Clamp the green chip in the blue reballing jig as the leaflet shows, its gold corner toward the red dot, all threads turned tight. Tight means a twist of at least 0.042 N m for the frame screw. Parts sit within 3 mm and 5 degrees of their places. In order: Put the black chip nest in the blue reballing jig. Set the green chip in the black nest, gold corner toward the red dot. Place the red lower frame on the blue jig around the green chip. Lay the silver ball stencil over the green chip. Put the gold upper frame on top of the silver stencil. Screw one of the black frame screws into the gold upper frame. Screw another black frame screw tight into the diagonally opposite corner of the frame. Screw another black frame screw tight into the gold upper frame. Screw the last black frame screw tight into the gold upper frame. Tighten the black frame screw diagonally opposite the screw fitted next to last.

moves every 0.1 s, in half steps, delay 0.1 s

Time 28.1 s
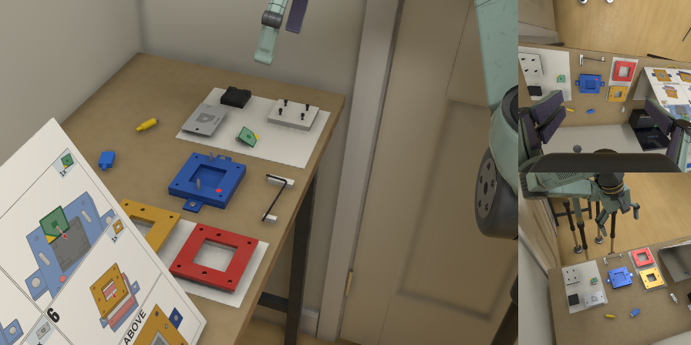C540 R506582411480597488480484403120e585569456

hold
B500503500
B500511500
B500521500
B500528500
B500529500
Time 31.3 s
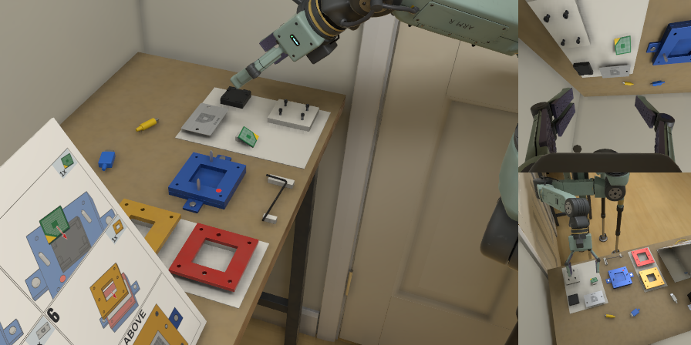C540 R499616458439575524465501406088e619606441

R486522533496426467500
R486518533501426467500
R485522535505426467500
R486520538510424467500
R487520536516428468500
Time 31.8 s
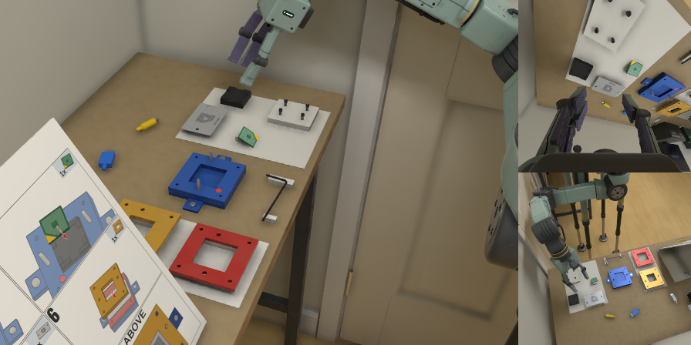C540 R496622467460591487530499405059e596600449

R487520536521426470500
R487524536524426474500e420446500
R488526537528426476500e434440494
R490530533530426479500e450456493
R492532525530432484500e468482497
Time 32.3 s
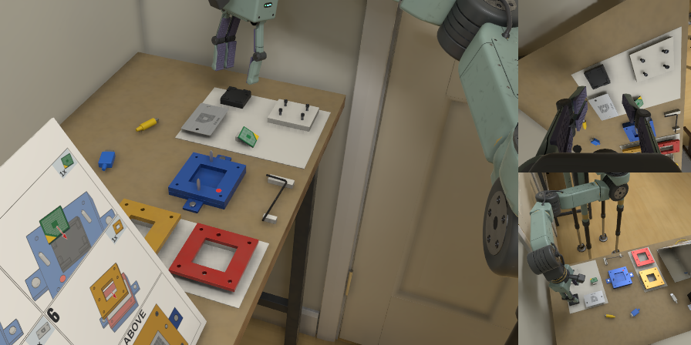C540 R492628476492599489582500443059e577588449

R496534516521454490500
R499528506
R501518503503496499500
hold
hold
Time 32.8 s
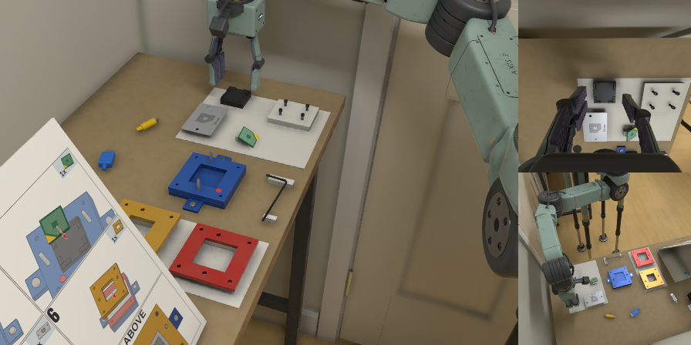C540 R492634479500600499594500467059e575589449

hold
R499514497
R499528497
R499532497
R500524500
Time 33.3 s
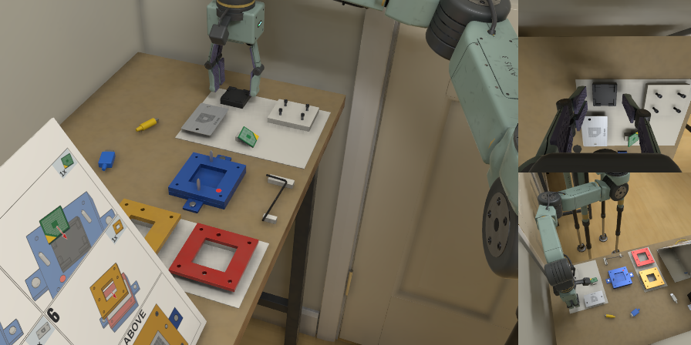C540 R491638479500600500594500467059e576591450

R501514498
R500506500
hold
R500500500500500500478
hold
hold
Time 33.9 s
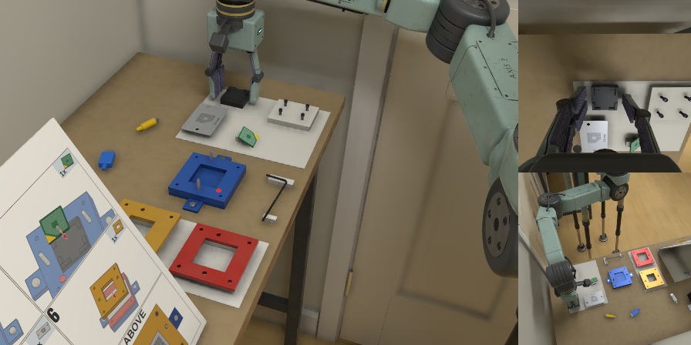C540 R491640479500600500594500467059e576592450

hold
hold
hold
hold
hold
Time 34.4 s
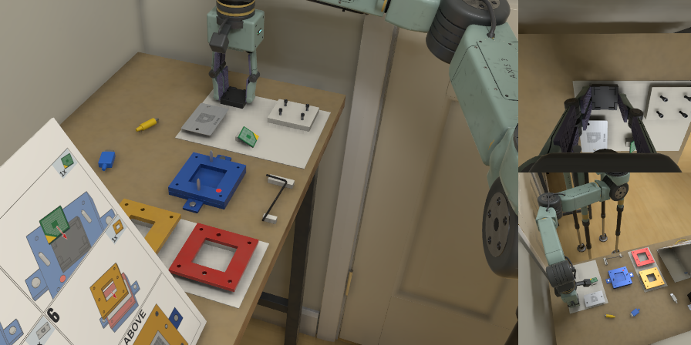C540 R491640478500600500594500467043e576592450

R500498500500500500490
R500484500
R500466496
R496450476
R492446449
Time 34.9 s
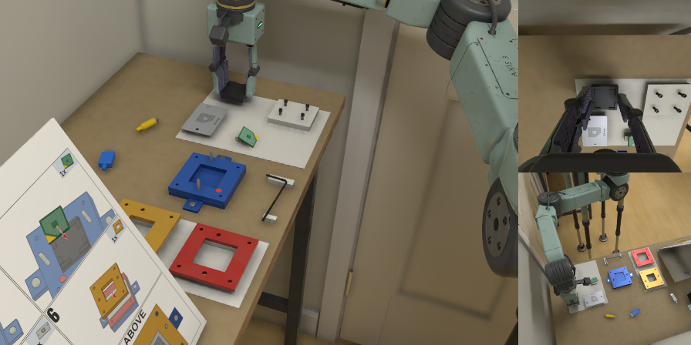C540 R491634477500600500594500467043e576589449

R487460422
R486478403
R487494397
R485498392
R485500392
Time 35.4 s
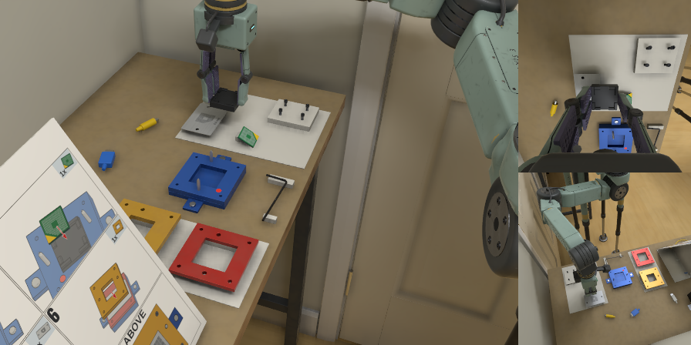C540 R488629456500600501594500467043e577586448

R484500394
R486500394
R486500399
R487500418
R490500435498498499500
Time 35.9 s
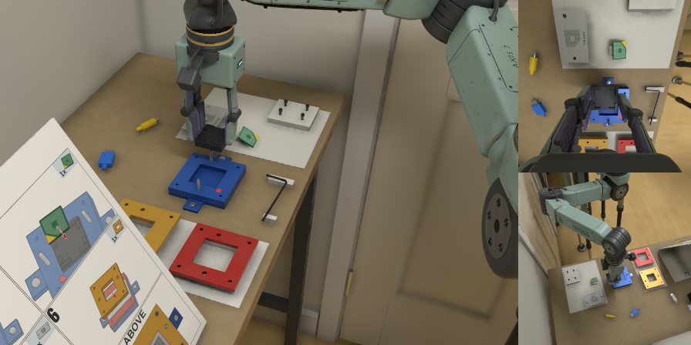C540 R484629428500600501594500467043e571583448

R493504456
R496508473
R497514487
R500520496
R500524500
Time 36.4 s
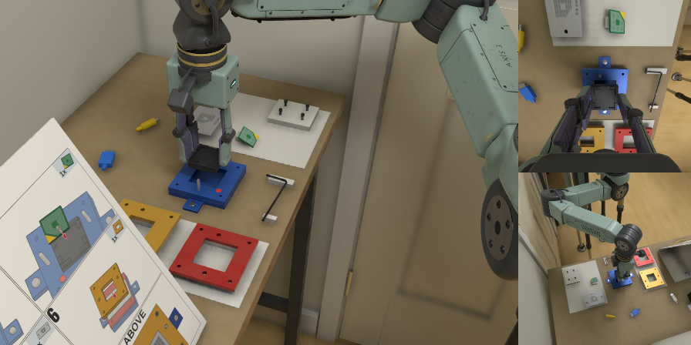C540 R483631421500600500595500468043e569583447

R502522501
R500514500
hold
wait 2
R500502500
R501504498
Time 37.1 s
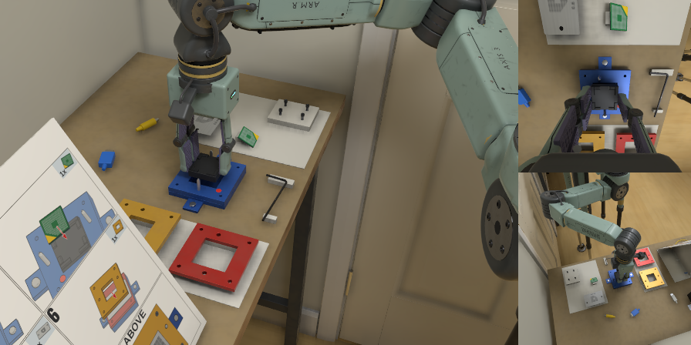C540 R483634421500600500595500467043e569585448

R501506498
R501508498
R500508500
R500508500
R500508500
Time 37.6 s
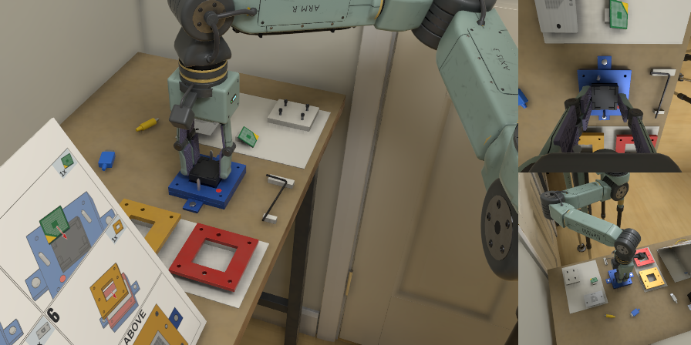C540 R483636421500600500595500468043e569586448

R500510500
R500508500
R500506500
R500504500
R500504500
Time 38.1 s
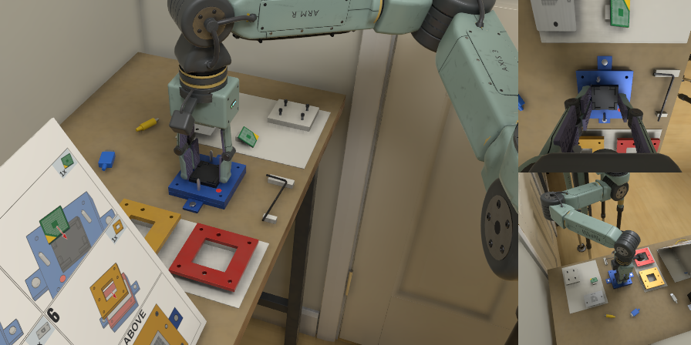C540 R483638421500600500595500468043e569587448

R500504500
hold
R500504500500500500500
hold
hold
R500500500
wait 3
R500500500500500500510
R500500500500500500509
hold
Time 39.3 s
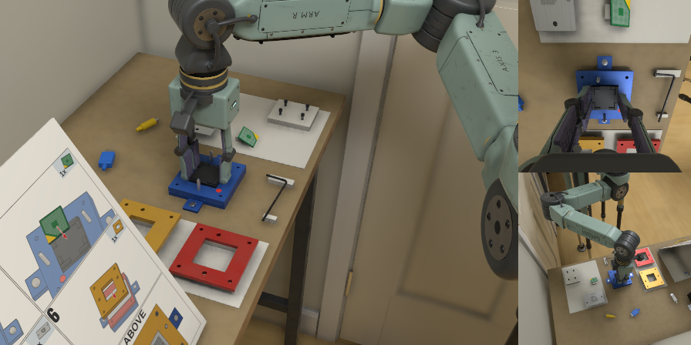C540 R483638421500600500595500467043e569587448

hold
R500496500
R500482500
R503466504499508502500
R511454514493528505500
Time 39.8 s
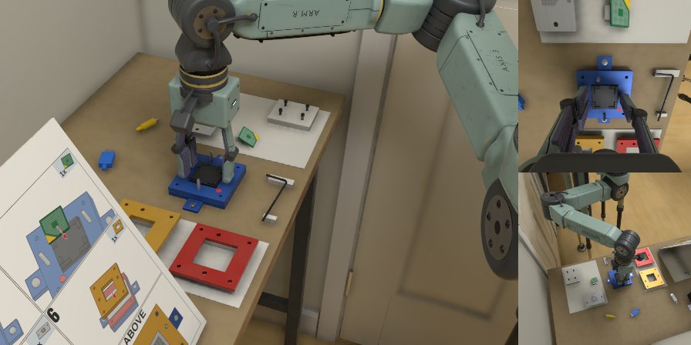C540 R483637421500600500595500467052e569586448

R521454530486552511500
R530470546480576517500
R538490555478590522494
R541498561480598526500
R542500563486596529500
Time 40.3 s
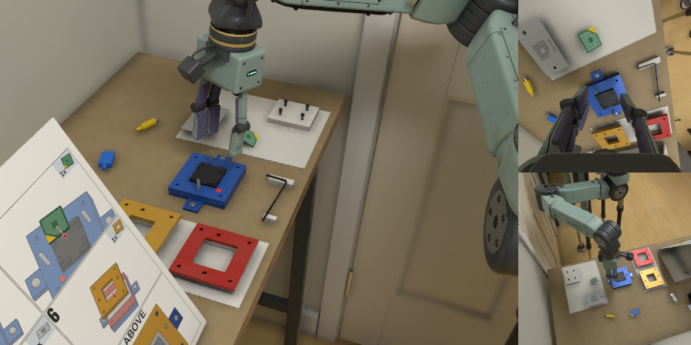C540 R489629430486599491566503425051e586586448

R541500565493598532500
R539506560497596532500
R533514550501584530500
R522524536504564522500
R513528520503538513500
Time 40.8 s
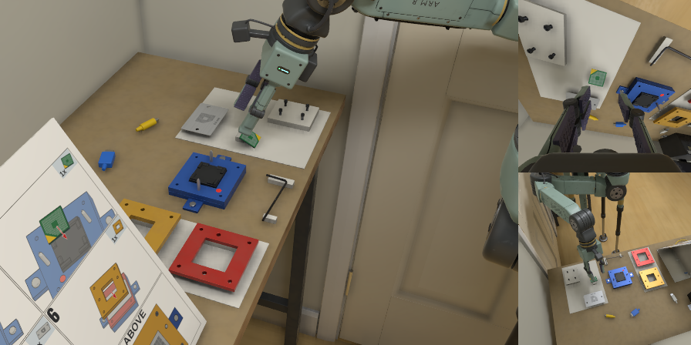C540 R500630446457589512483505402046e617590440

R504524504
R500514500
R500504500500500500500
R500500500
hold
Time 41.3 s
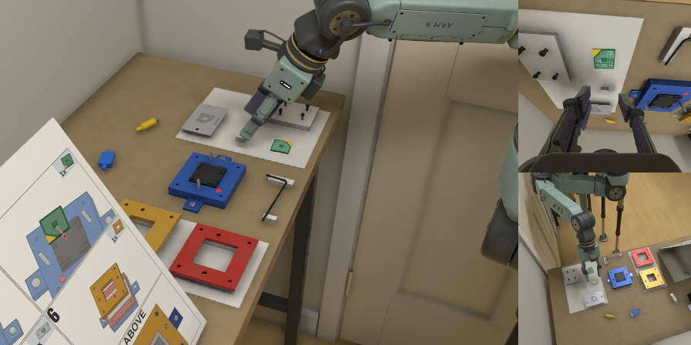C540 R501634447455588518472505404046e618591440

R503498499500492496500
R510494498496472480500
R517490497495448466500
R524492496497428452500
R529496496504416444504
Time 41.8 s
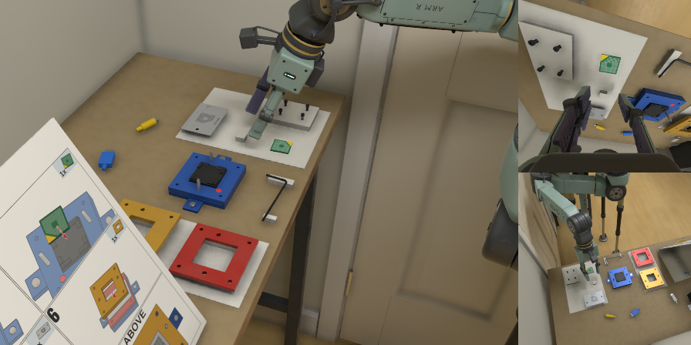C540 R503633447467594506497505400046e615589441

R528500498511414443500
R527500500519412445500
R529500501529412447500
R528500503537412453500
R525504504545414460500
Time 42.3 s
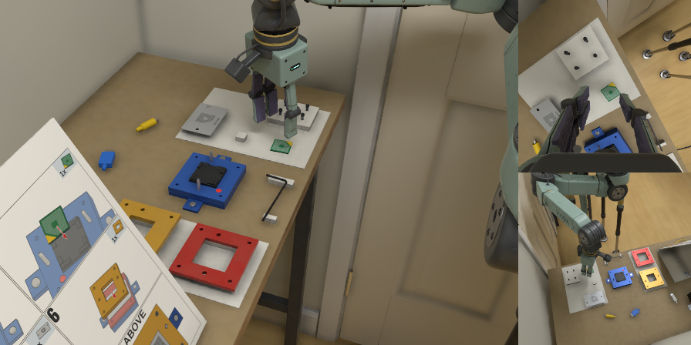C540 R510633447510599513569503428050e596578445

R521508504543422468500
R513514502536440478500
R506516501521464488500
R502512501511482496500
R502504501
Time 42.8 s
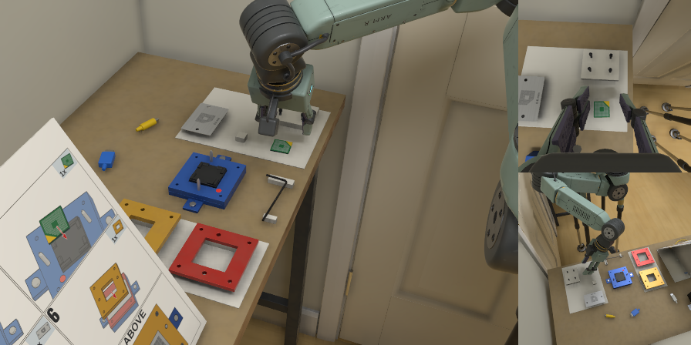C540 R514636447513587548597500474050e592570442

hold
hold
R498510499
R498520499
R499522497
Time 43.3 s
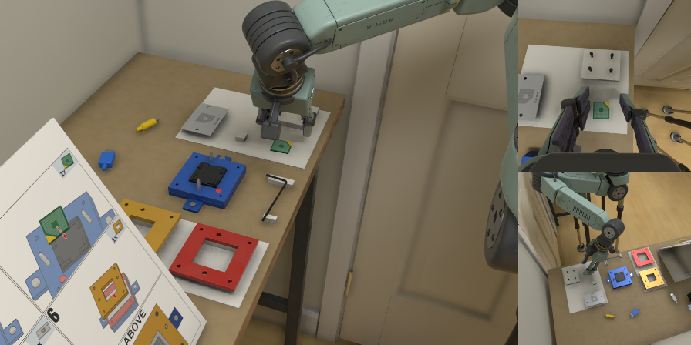C540 R514638447513587548597500474050e592571443

R501514498
R505508498
R510504498
R513500497
R515500496
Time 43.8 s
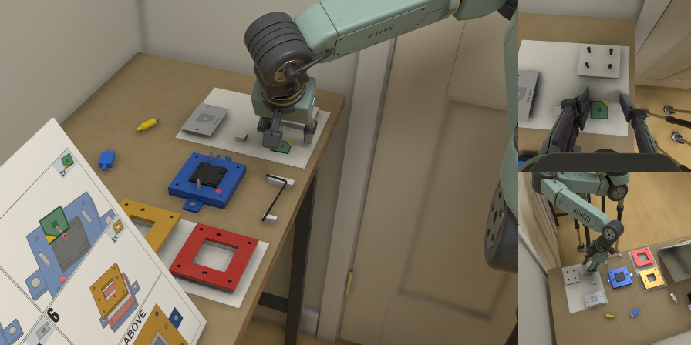C540 R515640447512587548597501474050e593572443

R513500496
R513500497
R513500497
R514500498
R513502496
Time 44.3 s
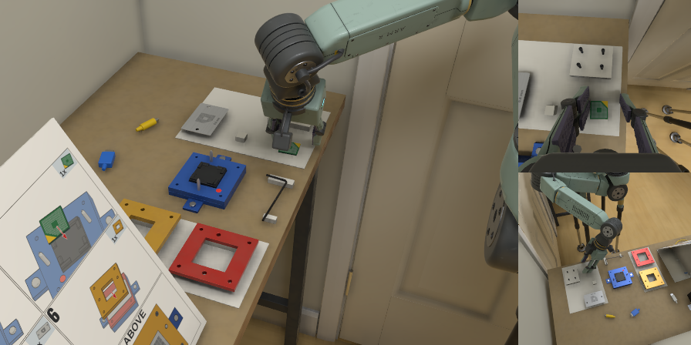C540 R518640446512587548597501474050e596572442

R513502496
R513500496
R515500496e510506498
R513502497
R510502498
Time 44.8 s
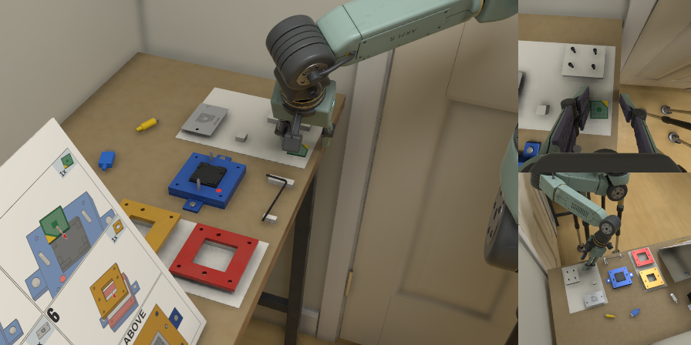C540 R522640445512587548597501474050e600572441

R507500499
hold
hold
hold
R505502498
R508502497
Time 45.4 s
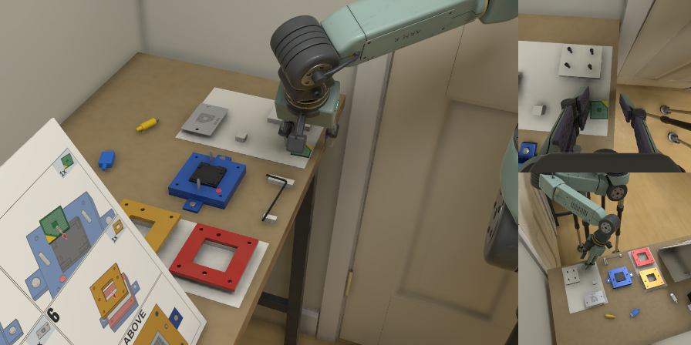C540 R523640445512587548597501474050e601572441

R513502497
R513500497
R515500496
R513500496
R511502496
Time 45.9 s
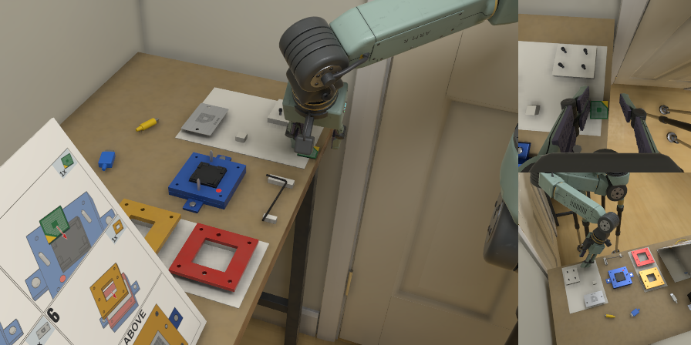C540 R526640444512587548597501474050e604572440

R510500498
R504494500
R497488501
R493484501e494504504
R496484500498504499500e494512508
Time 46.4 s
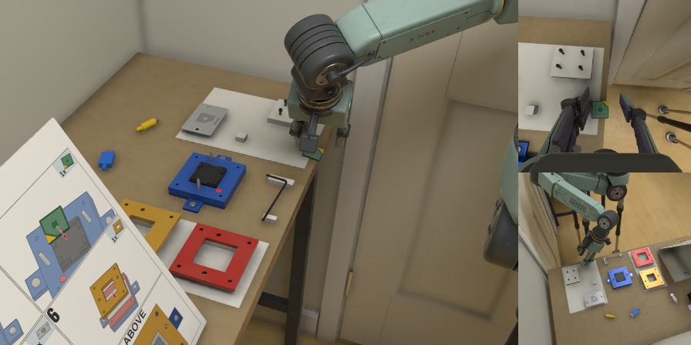C540 R527638443512587548597501474050e605572440

R498486499492524503500e487512509
R500486500486548506500e479504507
R496490498479572510500e475506510
R496492496476588517493
R494498495478594522500
